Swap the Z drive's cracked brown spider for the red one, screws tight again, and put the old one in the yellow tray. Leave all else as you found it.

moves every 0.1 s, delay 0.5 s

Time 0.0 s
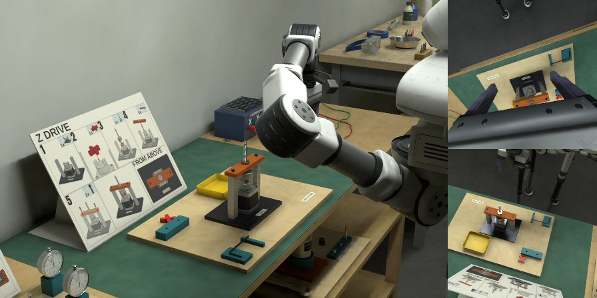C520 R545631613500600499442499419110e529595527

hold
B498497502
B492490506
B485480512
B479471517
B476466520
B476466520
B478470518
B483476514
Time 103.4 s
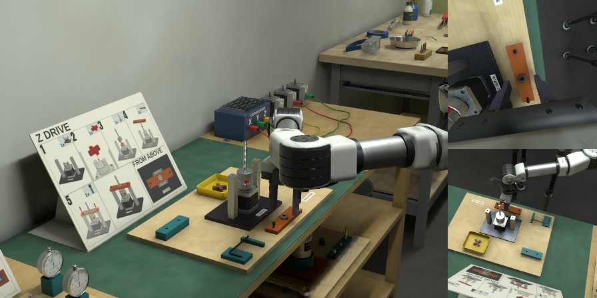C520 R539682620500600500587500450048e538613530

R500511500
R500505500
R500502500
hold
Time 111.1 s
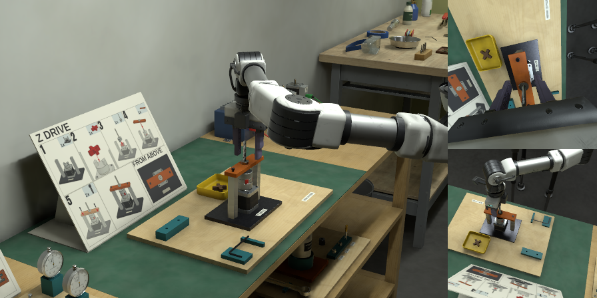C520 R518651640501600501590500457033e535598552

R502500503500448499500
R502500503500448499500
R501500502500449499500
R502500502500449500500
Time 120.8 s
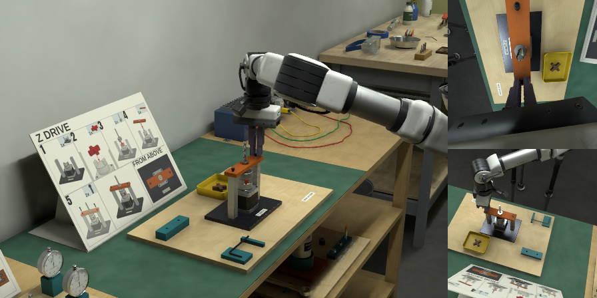C520 R522655647500600500407500537007e538582560

R500500500501561501500
R500500500500561500500
R500500500500561500500
R500500500500561501500
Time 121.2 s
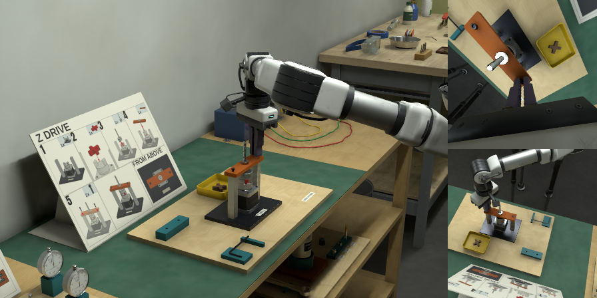C520 R522655648500600499460501592007e537587559

R500500500500561501500
R500500499500560500500
R500500499500560500500
R500500499500561501500
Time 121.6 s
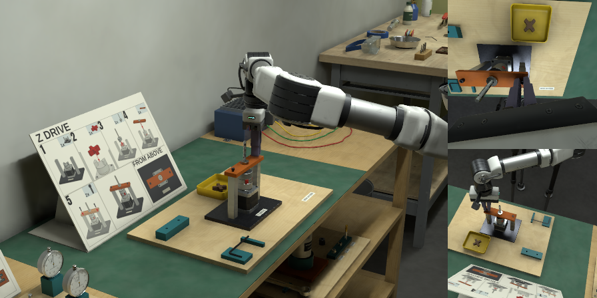C520 R522655648500600500556500583007e535592559

R500500499500561501500
R499500499500561501500e498511501
R499500499499560501500
R499500499499560501500
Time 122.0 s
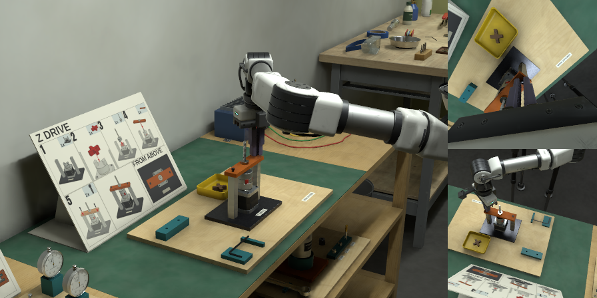C520 R522655648500600500600500508007e535596558

R499500499500561501500
R499500499500561501500
R499500500500560501500
R499500500500560501500
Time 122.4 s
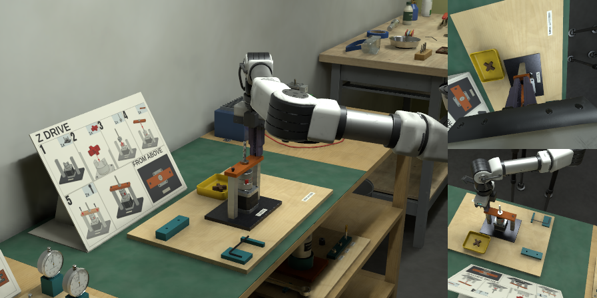C520 R522655648500600500568500427007e534600558

R498500500500561501500
R498500500500561501500
R498500500500556502510
R499500500500536502509
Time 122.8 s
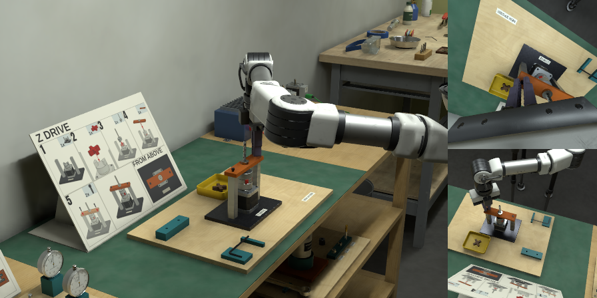C520 R522655648501600500497500400007e534603558

hold
R499500500500502500500
R500499501500496500500
R500500501500475500500
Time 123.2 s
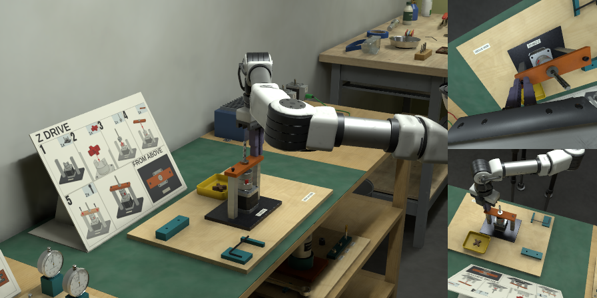C520 R522655648501600500421500438007e533605558

R500500500500452500500
R500500500500441499500
R500500500501440499500e500498500
R500500500500440500500
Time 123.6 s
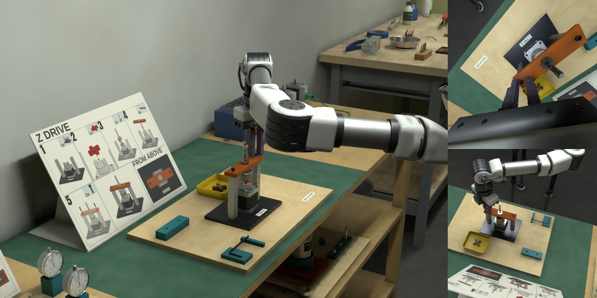C520 R522655648500600500415500447016e533604558

R500500500500439500500
R500500500500439499500
R500500500501439499500
R500500500500439499500
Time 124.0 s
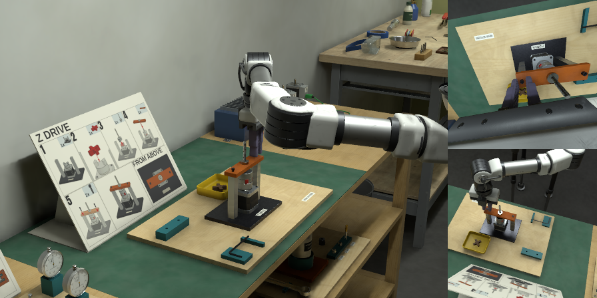C520 R522655648500600500478500403016e533603558

R501500500500440499500
R500500500500440500500
R500500500500439500500
R500500500500439499500e501495500
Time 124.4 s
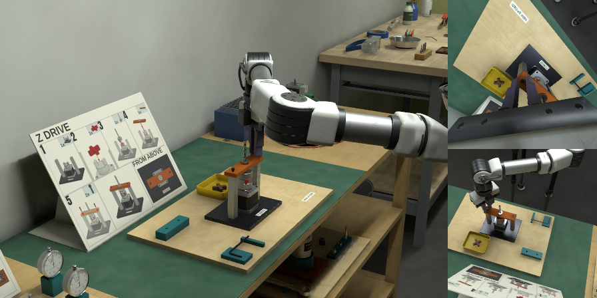C520 R522655648500600500571500429016e534600558

R500500500500439499500
R500500500500439500500
R500499500500440500500
R500500500500440500500
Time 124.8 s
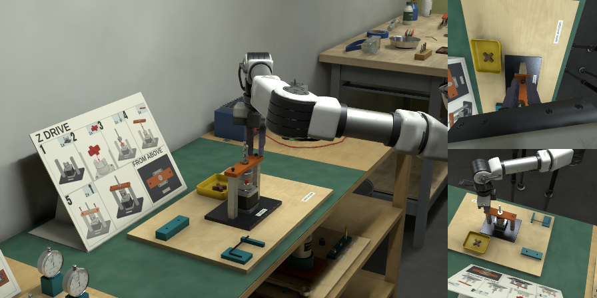C520 R522655648500600500599500511016e534597558

R500500500500439500500
R500500500500439499500
R500500500501439499500
R500500500500439500500e503490500
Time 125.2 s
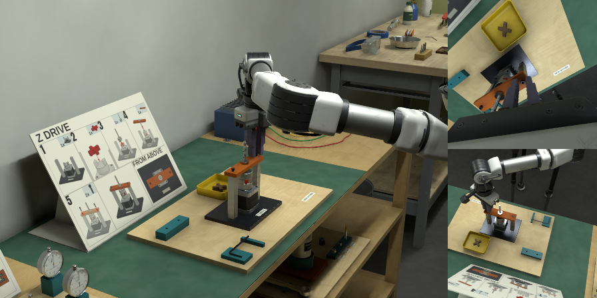C520 R522655648500600500563500578016e535593558

R500500500500440500500
R500500500500440499500
R500500500500443499500
R500500500500464500500
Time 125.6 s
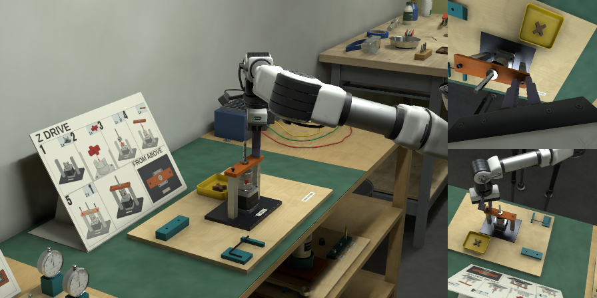C520 R522655648500600500478500598016e536589559

R500500500500487500500
hold
hold
R500500500500500500484
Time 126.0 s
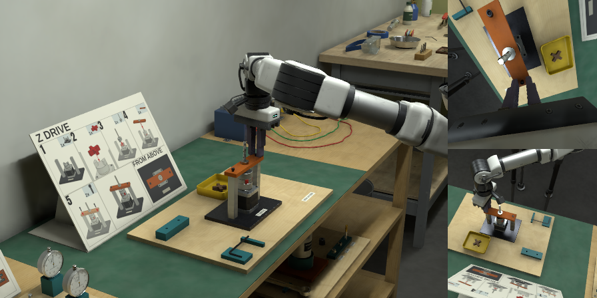C520 R522655648500600500411500546016e538584560

hold
hold
hold
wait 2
R500500500500504500500
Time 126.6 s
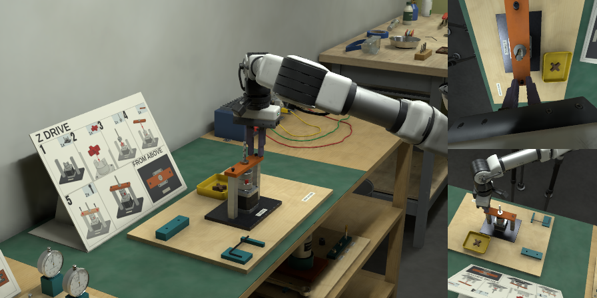C520 R522655648500600500406500535015e538583560

R500500500500525500500
R500500500500548501500
R500500500500558501500
R500500500500560501500
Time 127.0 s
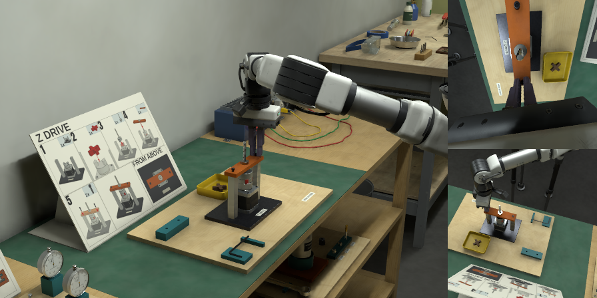C520 R522655648500600500407500535007e538583560

R500500500500561500500
R500500500500561500500
R500500500500560500500
R500500500500560501500
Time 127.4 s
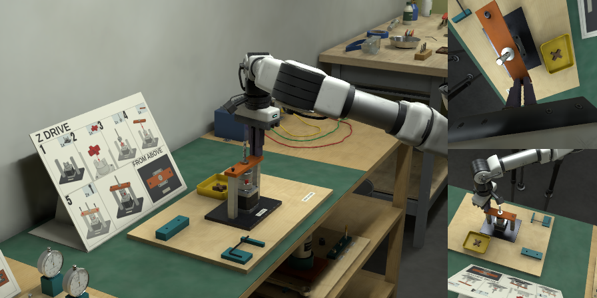C520 R522655648500600500441500580007e537586559

R500500500500561501500
R500500500500561500500
R500500500500561500500
R500500500500561501500
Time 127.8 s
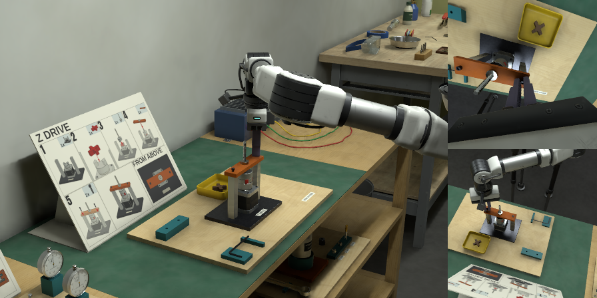C520 R522655648500600500536500593007e536591559

R500500499500561501500e498511498
R499500499500560500500
R499500499500560500500
R499500500500561501500
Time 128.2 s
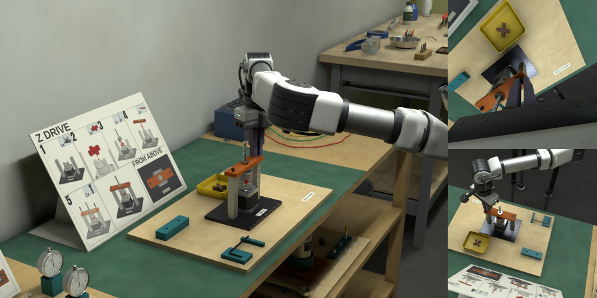C520 R522655648500600500592500540007e535595558

R499500500500561501500
R499500500500560501500
R499500500500560501500
R499500500500561501500
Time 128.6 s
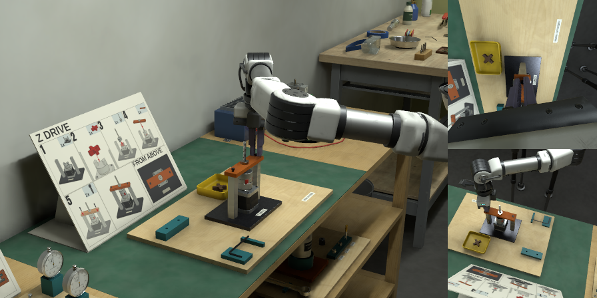C520 R522655648501600500589500454007e534600558

R499499500500561501500
R499499500500561501500
R499499500500561501500
R499499500501556501510
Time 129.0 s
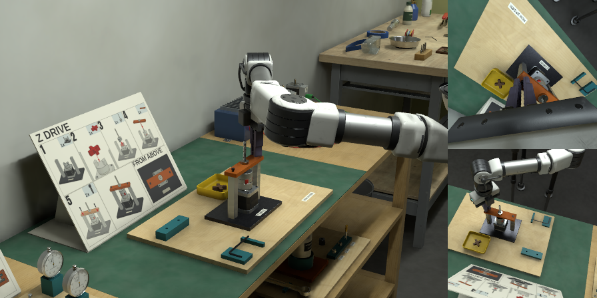C520 R522655648501600500508500400007e534602558

R499499500501535501509
R499499500500513501500
hold
R500500500500496500500
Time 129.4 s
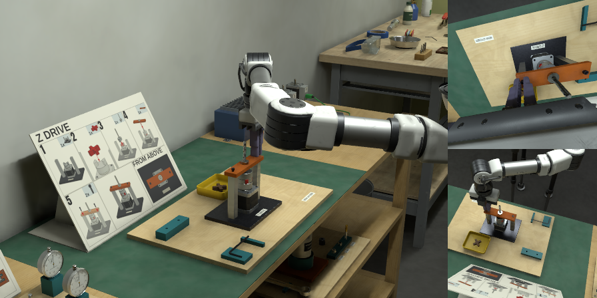C520 R522655648501600499427500431007e533604559

R500501500500475500500
R500500500500453500500
R501500501500442500500e500499501
R501500500500439499500
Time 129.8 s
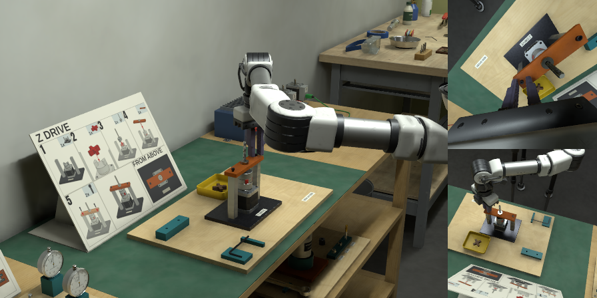C520 R522655647500600500414500448016e533605558

R500500500500439499500
R499500500500439499500
R500500500500439500500
R500500500500439500500
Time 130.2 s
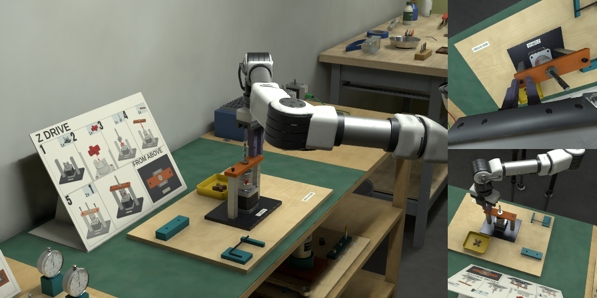C520 R522655648500600500467500406016e533604558

R500500500501440500500
R500500500501440499500
R500500500500439499500
R500500500500439499500
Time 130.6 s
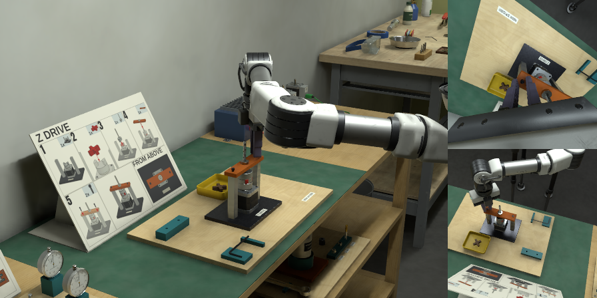C520 R522655648500600499543499410016e534602558

R500500500500439500500
R500500500500439500500
R500500500500440499500
R500500500500440499500e501495501
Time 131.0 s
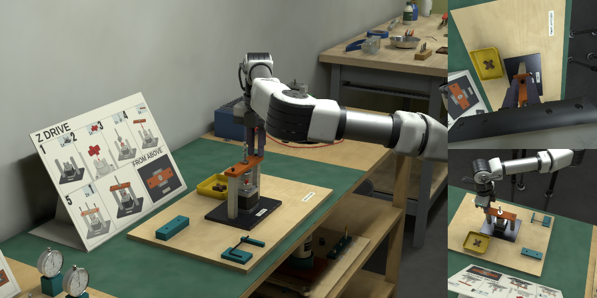C520 R522655648500600500599500489016e534599558

R500500500500439500500
R501500500500439500500
R501500500500439500500
R500500500500440499500
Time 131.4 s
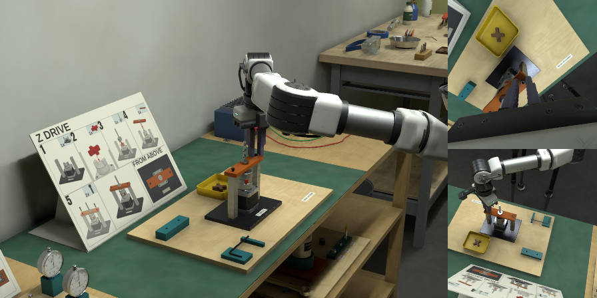C520 R522655648500600500578500562016e535595558

R500500500501440499500
R500500500500439500500
R500500500500439500500
R500499500500444499500
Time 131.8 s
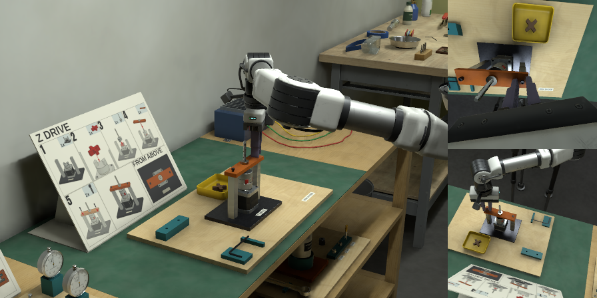C520 R522655648500600500489500599016e536591559

R500500500500464499500
R500500500
R500500500500498500500
hold
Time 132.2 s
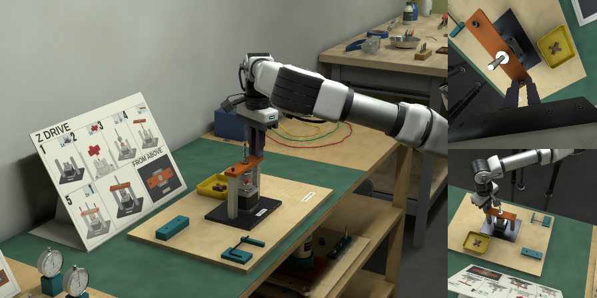C520 R522655648500600500422500563016e537585559

R500500500500500500484
hold
hold
hold
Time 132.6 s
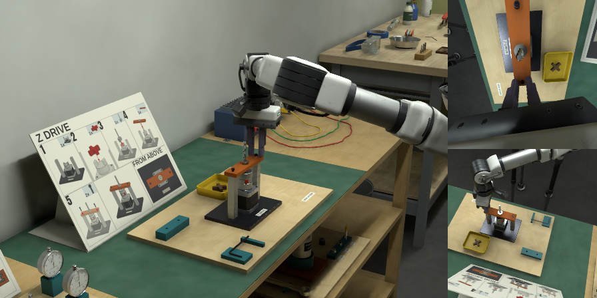C520 R522655648500600500406500535016e538583560

hold
hold
R500500500500504500500
R500500500500525500500
R500500500500548501500
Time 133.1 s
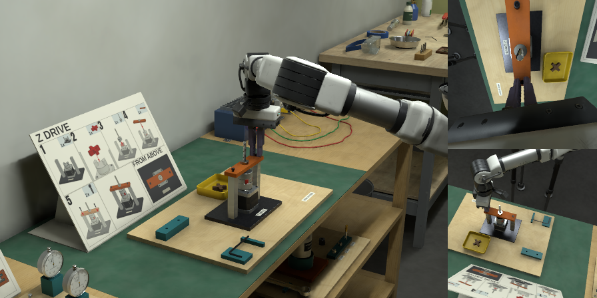C520 R522655648500600500406500535007e538583560

R500500500500558501500
R500500500500560501500
R500500500500561500500e496515497
R500500500500561500500
R500500500500561501500
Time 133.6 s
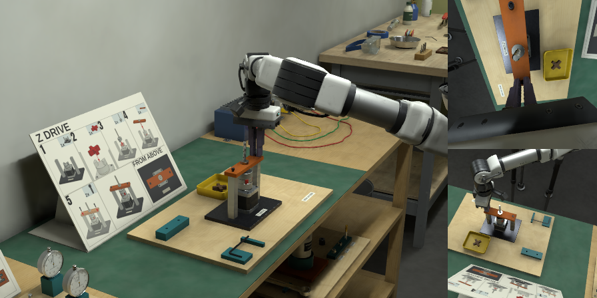C520 R522655648500600500418500557007e537586559

R500500500500561501500
R500500500500560500500
R500500500500560500500
R500500500500561501500
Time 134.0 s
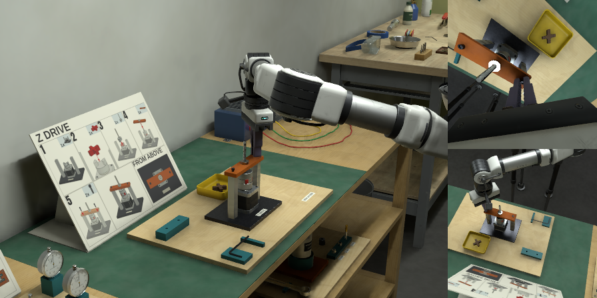C520 R522655648500600500493500600007e536591559

R500500500500561501500
R500500500500561500500
R499500500500560500500
R499500499500560501500
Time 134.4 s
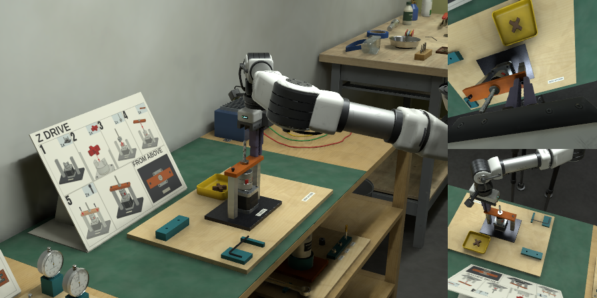C520 R522655648500600500580500560007e535595558

R499500499500561501500
R499499500500561501500
R499499500500561501500
R499499500500560501500
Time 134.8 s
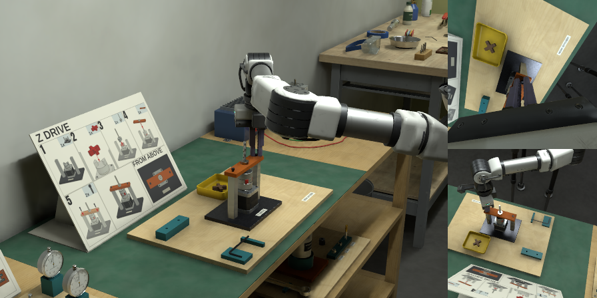C520 R522655648500600500599500485007e534599558

R499499500500560501500
R499499500500561501500
R499499500500561501500
R499499500500561501500
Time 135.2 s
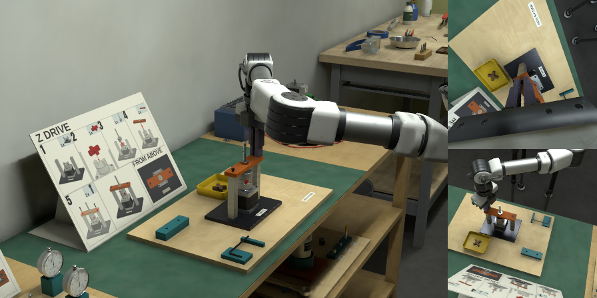C520 R522655648500600500550500413007e534602558

R499499500500556501510
R499499500501535501509
R499499500501513501500
hold
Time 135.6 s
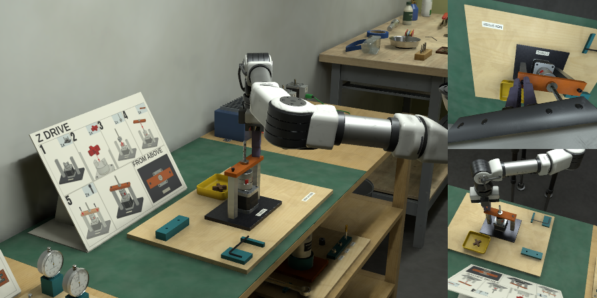C520 R522655648501600500453500411007e533604558

hold
R500501500500500500500
R500501500500496500500
R500500500500475500500e500500500
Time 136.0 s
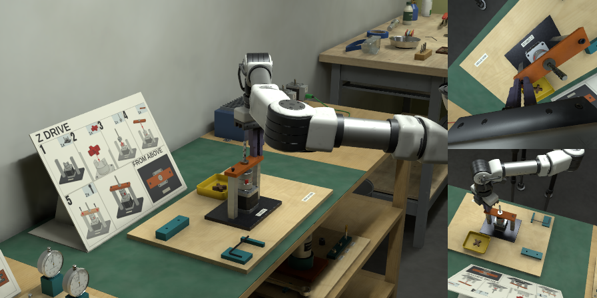C520 R522655648501600500415501448008e533605558

R500500500500453500500
R500500500500442499500
R500500500500439499500
R500500500500439499500
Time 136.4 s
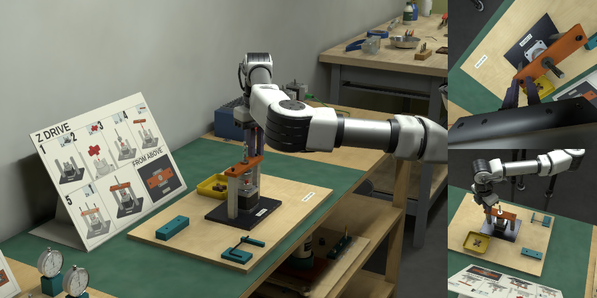C520 R522655648500600500415500448016e533605558

R501500500500439499500
R500500500500439499500e500498500
R500500500500440500500
R500500500500440500500
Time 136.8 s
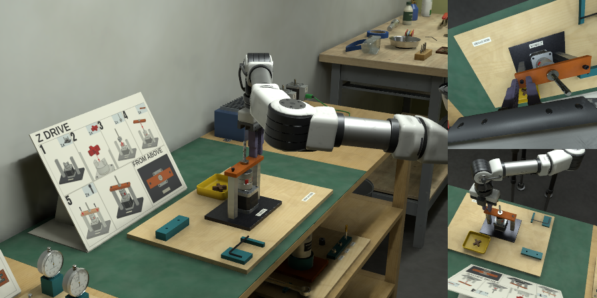C520 R522655648500600500467500406016e533603558

R500500500500439499500
R500500500500439499500
R500500500500439500500
R500500500501439500500
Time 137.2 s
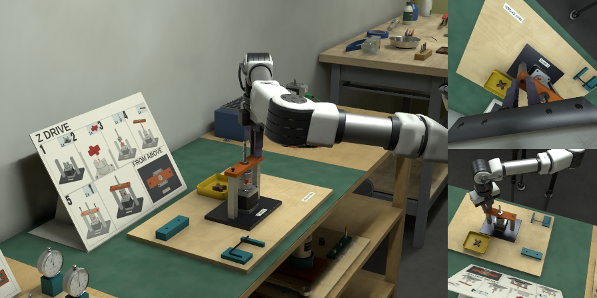C520 R522655648500600500553500415016e534601558

R500500500501439499500
R500499500500440499500
R500500500500440500500
R501500500500439500500
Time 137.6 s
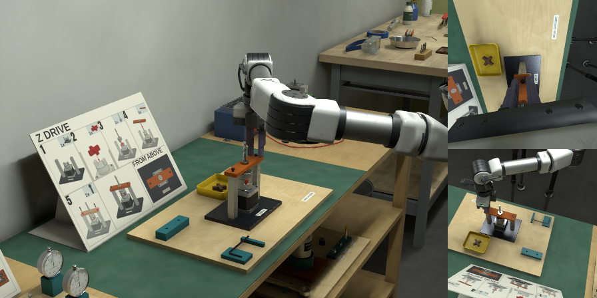C520 R522655648500600499599500489016e534598558

R500500500500439499500
R500500500500440499500e502493501
R500500500500440499500
R500500500500439500500
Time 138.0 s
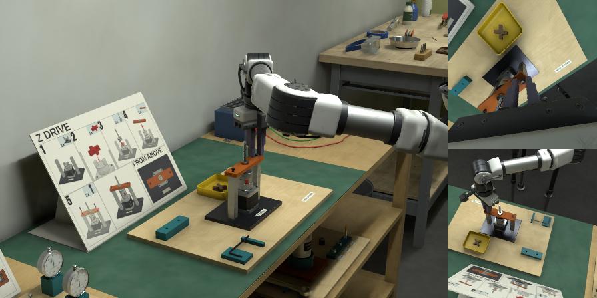C520 R522655648500600500563500578016e535594558

R500499500500439500500
R501500500500439499500
R500500500500443499500
R500500500500464500500
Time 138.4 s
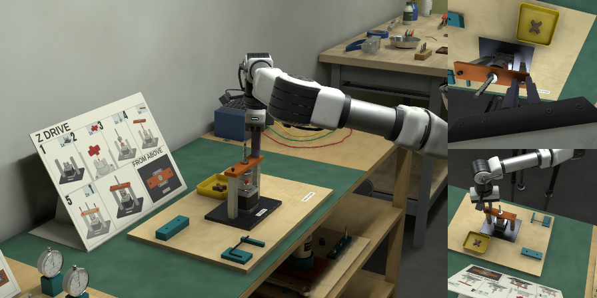C520 R522655648500600500479500598016e536591558

R500500500500487500500
hold
hold
R500500500500500500484
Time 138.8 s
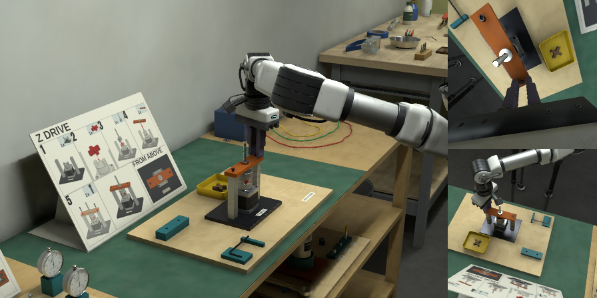C520 R522655648500600500411500546016e538585559

hold
hold
hold
hold
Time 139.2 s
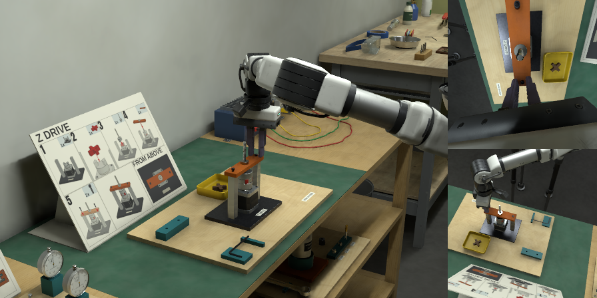C520 R522655648500600500406500535016e538584559

hold
R500500500500505500500
R500500500500525500500
R500500500500547500500
R500500500500558501500e495516497
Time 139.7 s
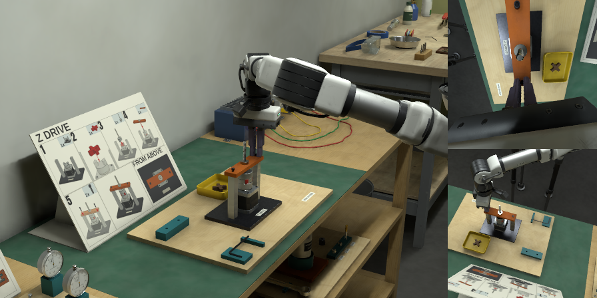C520 R522655648500600500406500535007e538584559

R500500500500561501500
R500500500500561500500
R500499500500560500500
R500499500500560501500
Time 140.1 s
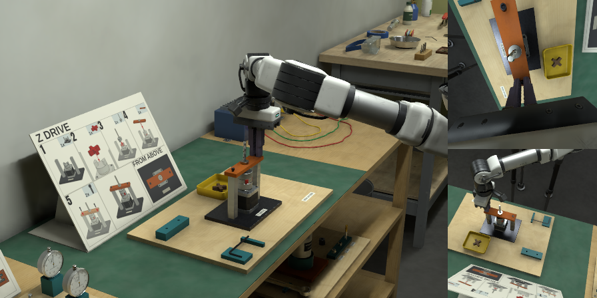C520 R522655648500600500432500573007e537586559

R500499500500561501500
R500499500500561501500
R500499500500561500500
R500499500500561500500
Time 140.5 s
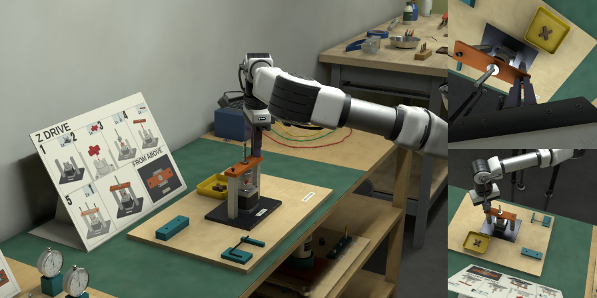C520 R522655648500600500504500600007e535592558

R500499500500561501500
R500499500500560501500
R499499499500560501500
R499499499500561500500
